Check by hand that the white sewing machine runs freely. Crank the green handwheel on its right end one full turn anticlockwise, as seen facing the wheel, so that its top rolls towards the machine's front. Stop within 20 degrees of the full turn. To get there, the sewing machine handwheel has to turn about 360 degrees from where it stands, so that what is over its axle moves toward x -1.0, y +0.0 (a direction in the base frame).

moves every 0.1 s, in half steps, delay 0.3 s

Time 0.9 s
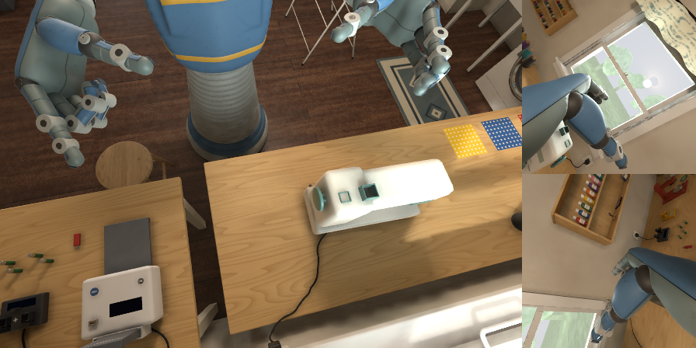C569 R445588310577506436439537430110t527482696i527668697m510570627r482565609e323537415 L565586346458495409409501542153t526517696i537333699m507332700r478331694e629549488

R541538500521498491500t500513501i500483501
R563560498533496486500i500489500 L499498502
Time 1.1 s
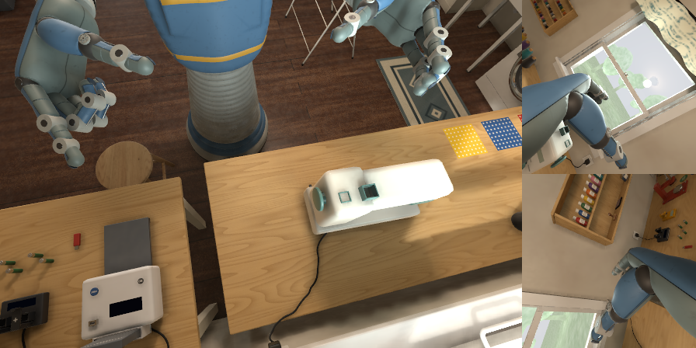C569 R445588310577506436439537430110t527482696i527667698m511570621r482565607e323537415 L565586346458495409409501542153t526517696i537333699m507332700r478331694e629549488

R579576498539496483500t500503500i499489500
R588584496544494482500i499495500
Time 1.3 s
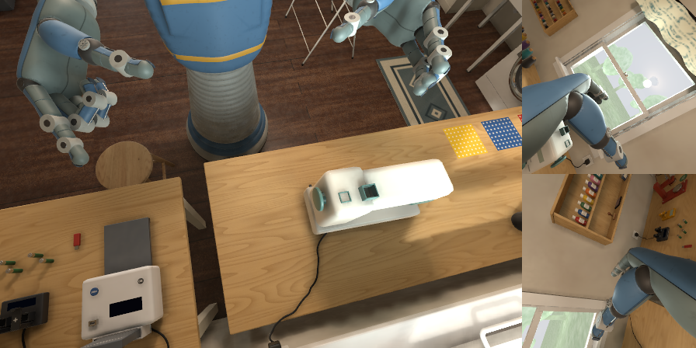C569 R446589310577506436439538430098t526490698i527658700m510570620r482565607e324537414 L565586346458495409409501542153t526517696i537333699m507332700r478331694e629549488

R592588497546494481500t500504498i500496500
R589588498548494482500t500510500i500496500
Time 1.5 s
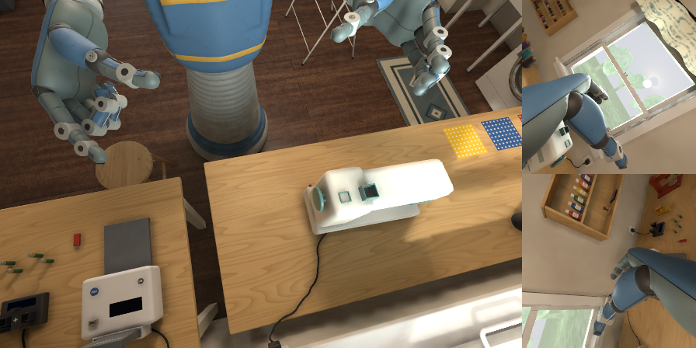C569 R450593310578508438441545433085t526498700i527648700m510570620r482565607e328536412 L565586346458495409409501542153t526517696i537333699m507332700r478331694e629549488

R589588498546494481500t500512500i500496500
R589588498546492481500t500502500i500497500
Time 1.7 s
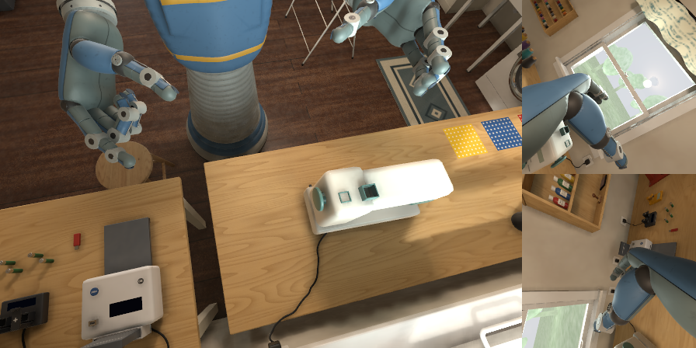C569 R457600309579511439444556438082t527499698i526643700m510570620r482565607e333536408 L565586346458495409409501542153t526517696i537333699m507332700r478331694e629549488

R589590498546492481500t500509500i501488500m501500496r500500497
R587590498546492481500t500502500i500498500m501500500r500500499
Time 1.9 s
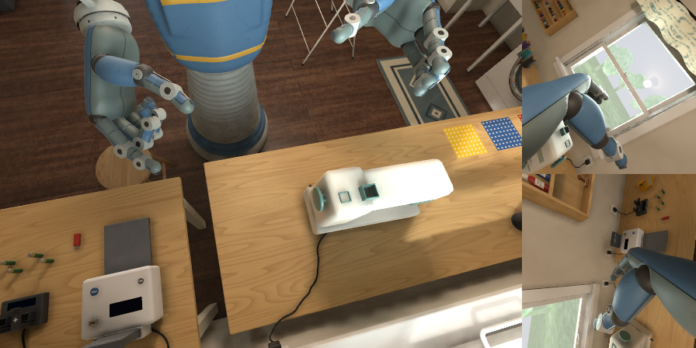C569 R463606309580514441447564443078t527502698i526642700m510570620r482565607e339535404 L565586346458495409409501542153t526517696i537333699m507332700r478331694e629549488

R587590498546492481500t500512500i501491500m500500498r500500498
R588588496546492481500t500499500i500506500m500500502r500500502e577534442
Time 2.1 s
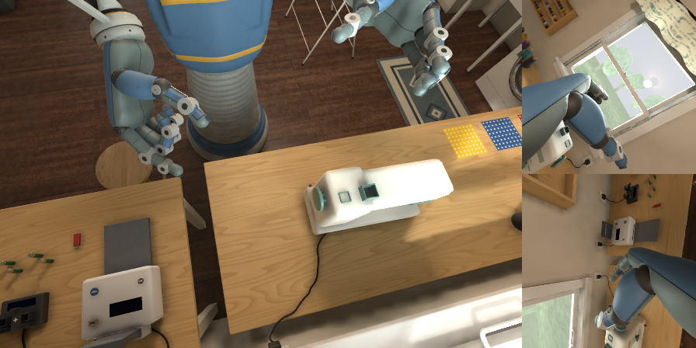C569 R472615309582518445453575454069t527509698i526639700m510570620r482565607e344536400 L565586346458495409409501542153t526517696i537333699m507332700r478331694e629549488

R588588496546492481500e576546439
R588588494546492481500m500500502e567568433
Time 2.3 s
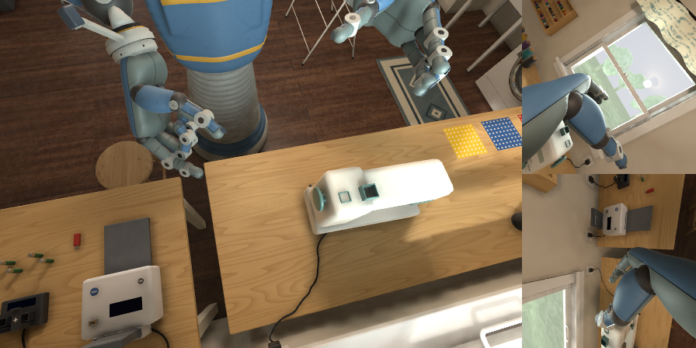C569 R479623309584520449458583463062t527513698i527632700m511570618r482565605e349537396 L565586346458495409409501542153t526517696i537333699m507332700r478331694e629549488

R588588494544492481500e554598427
R588590494544494481500e543630420
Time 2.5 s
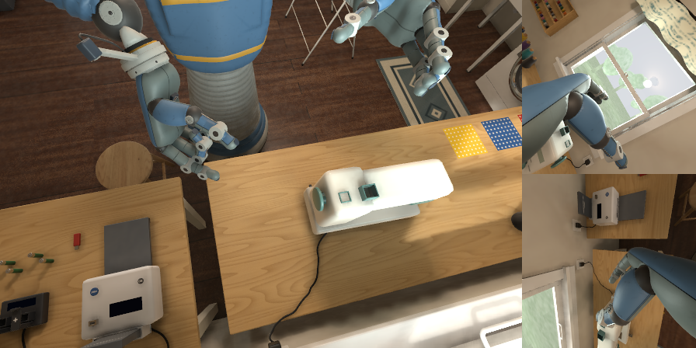C569 R486630309586522453463589473058t527517698i527631700m511570618r482565605e355539392 L565586346458495409409501542153t526517696i537333699m507332700r478331694e629549488

R589590492544494481500e540656419
R589590492544494481500
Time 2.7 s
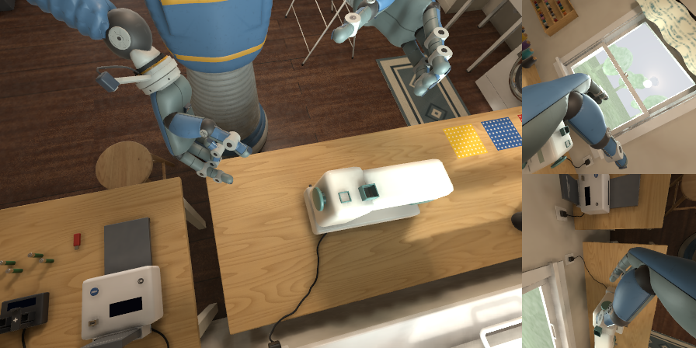C569 R494637308588523458468593485065t527513698i527637700m511570619r482565606e360543387 L565586346458495409409501542153t526517696i537333699m507332700r478331694e629549488

R591588491545492479500
R592588489545492479500
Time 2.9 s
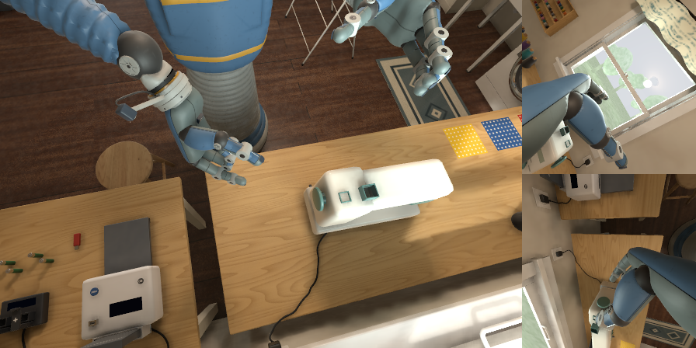C569 R501644308589524462473596496066t527512698i527638700m511570620r482565607e364551382 L565586346458495409409501542153t526517696i537333699m507332700r478331694e629549488

R590584486543494478500
R588580486541494478500
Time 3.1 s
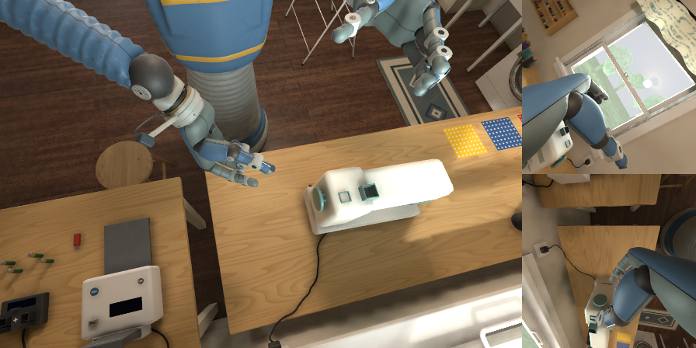C569 R509652307591525466477597508066t527512698i527638700m511570620r482565607e367562376 L565586346458495409409501542153t526517696i537333699m507332700r478331694e629549488

R575568489534496480500
R558552490525498484500
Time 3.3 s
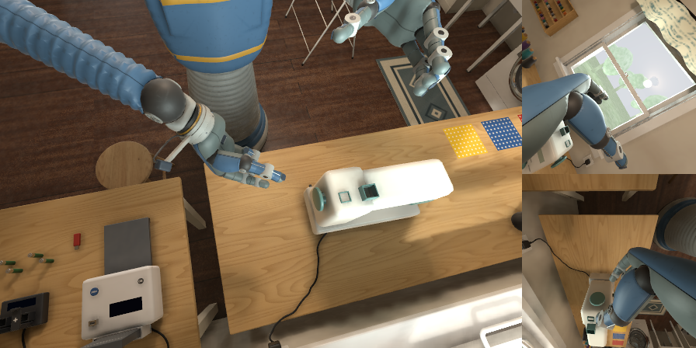C569 R516659307593524471481596520066t527512698i527638700m511570620r482565607e371576371 L565586346458495409409501542153t526517696i537333699m507332700r478331694e629549488

R536532495515500489500
hold
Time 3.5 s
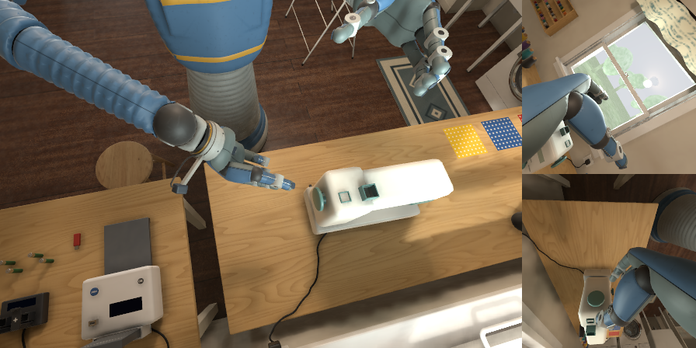C569 R524665306594523476485594532066t527512698i527638700m511570620r482565607e377588368 L565586346458495409409501542153t526517696i537333699m507332700r478331694e629549488

R504502501501502496500
hold
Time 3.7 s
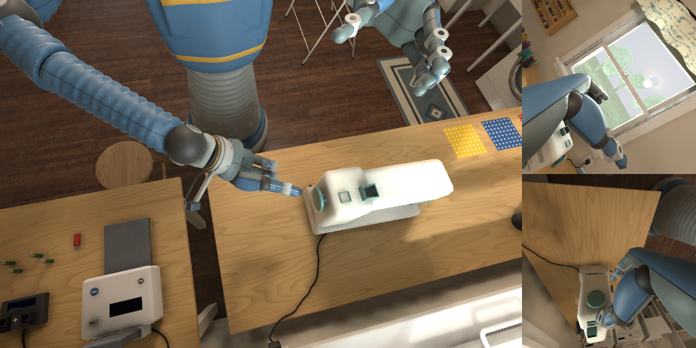C569 R530670305596521479489591540066t527512698i527638700m511570620r482565607e382598367 L565586346458495409409501542153t526517696i537333699m507332700r478331694e629549488

L496496501
hold
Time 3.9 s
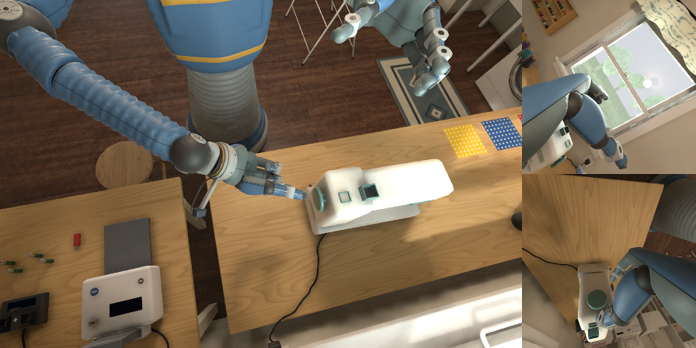C569 R532673304596520480490590543066t527512698i527638700m511570620r482565607e385601366 L565586346458495409409501542153t526517696i537333699m507332700r478331694e629549488

hold
hold
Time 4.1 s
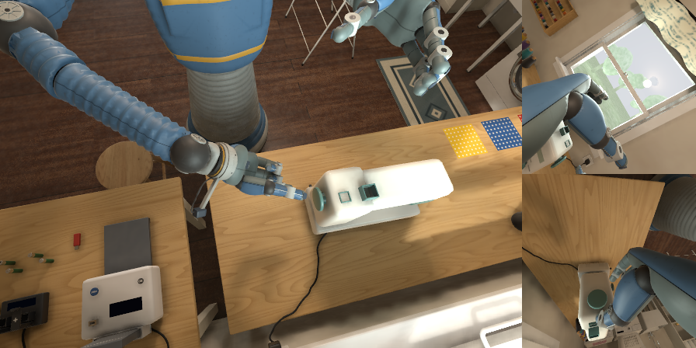C569 R532672304596519479491590543066t527512698i527638700m511570620r482565607e384602366 L565586346458495409409501542153t526517696i537333699m507332700r478331694e629549488

R495496503 L497496503
R493494504
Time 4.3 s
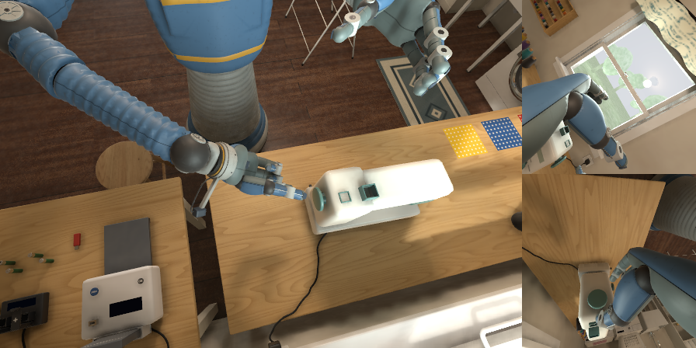C569 R532672304596519479492590543066t527512698i527638700m511570620r482565607e384602366 L565586346458495409409501542153t526517696i537333699m507332700r478331694e629549488

hold
R495494503
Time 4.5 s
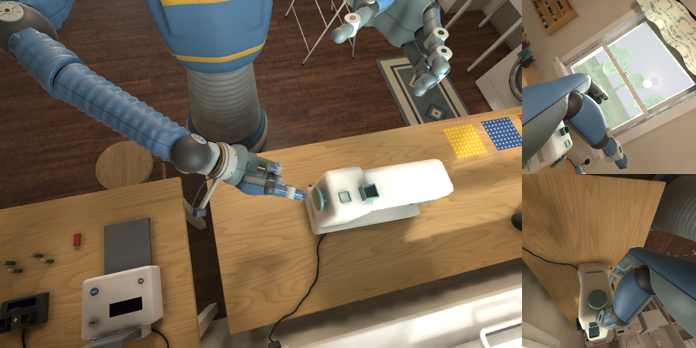C569 R532672304596519479492590543066t527512698i527638700m511570620r482565607e384602366 L565586346458495409409501542153t526517696i537333699m507332700r478331694e629549488

hold
hold
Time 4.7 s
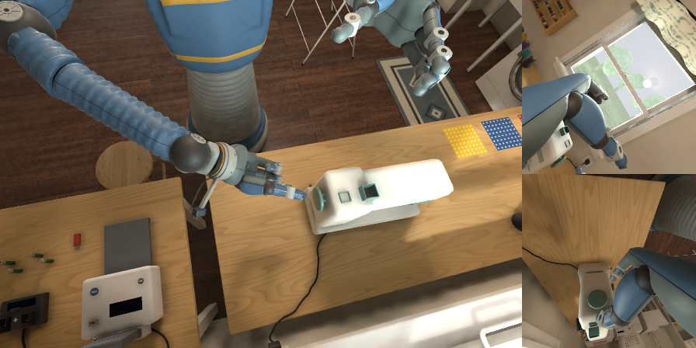C569 R532672304596519479492590543066t527512698i527638700m511570620r482565607e384602366 L565586346458495409409501542153t526517696i537333699m507332700r478331694e629549488

R513506499t500505500i500496500
R530516497502498501500i500492500
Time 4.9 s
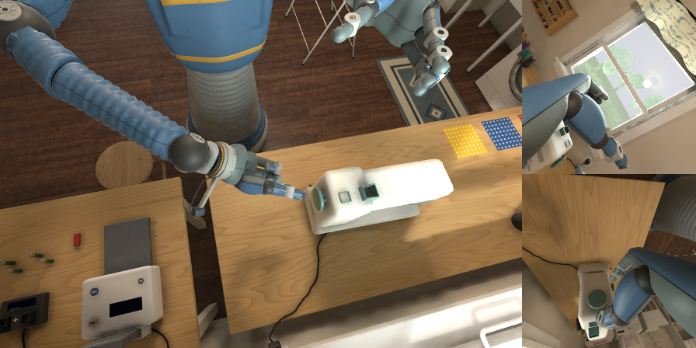C569 R532672304596519479492590543066t527512698i527638700m511570620r482565607e384601366 L565586346458495409409501542153t526517696i537333699m507332700r478331694e629549488

R553526493504498499500t500505500i500496500
R571532490506498500500t500504500i500496500
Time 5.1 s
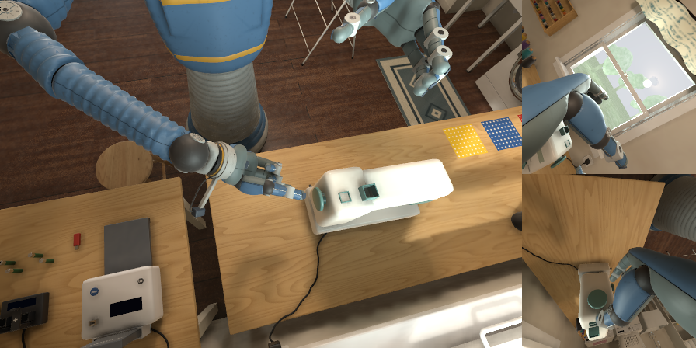C569 R532672304596519479492590543066t527512698i527638700m511570620r482565607e384601366 L565586346458495409409501542153t526517696i537333699m507332700r478331694e629549488

R578528487506500500500i500496500
R577522489506500500500t500503500
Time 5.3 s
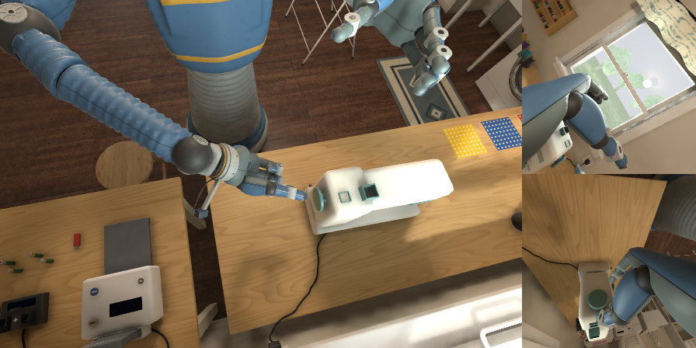C569 R534674304596519480491590543059t527516698i527632700m511570620r482565607e386602366 L565586346458495409409501542153t526517696i537333699m507332700r478331694e629549488

R562512491m500500499r500500499
R545508495t500502500i500497500m499500500r499500500
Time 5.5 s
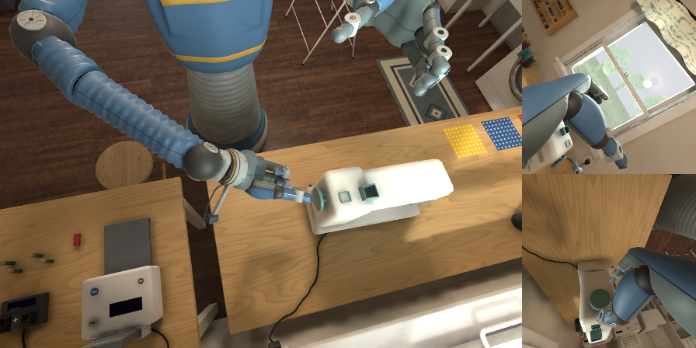C569 R538676303596520481491589545057t527518698i527632700m511570620r482565607e392606366 L565586346458495409409501542153t526517696i537333699m507332700r478331694e629549488

R525502498t500510500i500489500m499500500r500500501
Rt500511500i500488500m500500501r500500501
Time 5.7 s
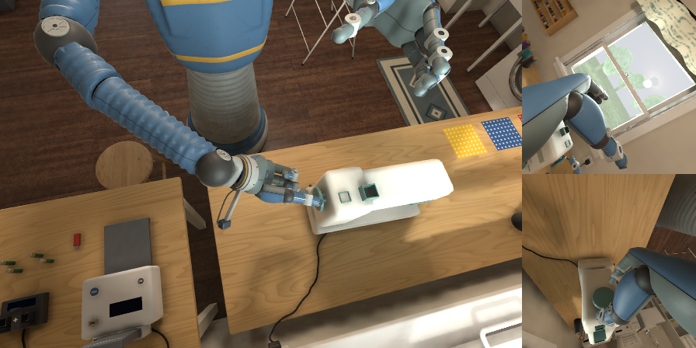C569 R546679302596520483490588547053t527520698i527628700m511570620r482565607e401609367 L565586346458495409409501542153t526517696i537333699m507332700r478331694e629549488

Rt499511500i499494500m501500500
Rt500500499i500497499r500500499
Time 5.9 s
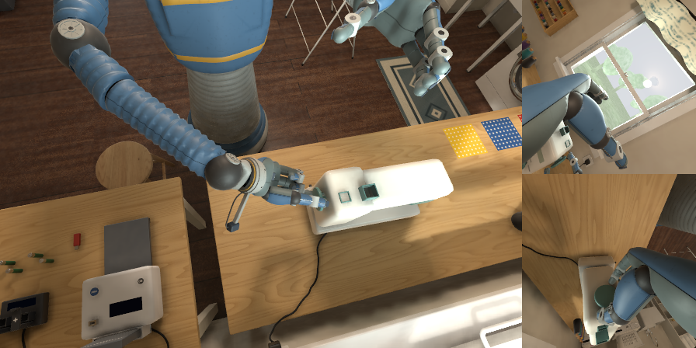C569 R550680301596520483490587548051t527521698i527626700m510570619r481565606e407611368 L565586346458495409409501542153t526517696i537333699m507332700r478331694e629549488

Rt501504499i501492499m500500497r500500496
Rt501509498i502487498m500499495r500500495
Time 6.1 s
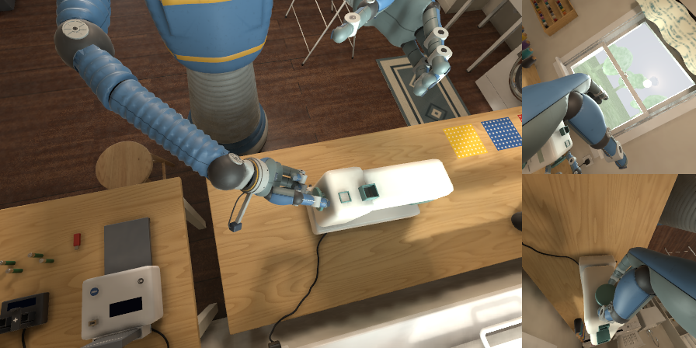C569 R551680301596520482490587548042t527527698i527621700m510570620r481565607e409611368 L565586346458495409409501542153t526517696i537333699m507332700r478331694e629549488

Rt500512499i501487498m500499495r500500495
R498494501498500499500t500514499i501485498m500500495r500500495
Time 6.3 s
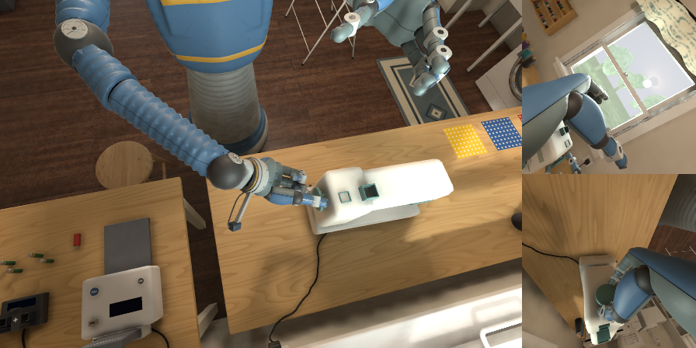C569 R551680301596520482491588547042t527527698i526621700m511570619r481565606e409611368 L565586346458495409409501542153t526517696i537333699m507332700r478331694e629549488

R498498499483496495500m500500495r500500495
R498500501461492490500t501514498i502485498m500500495r500501496
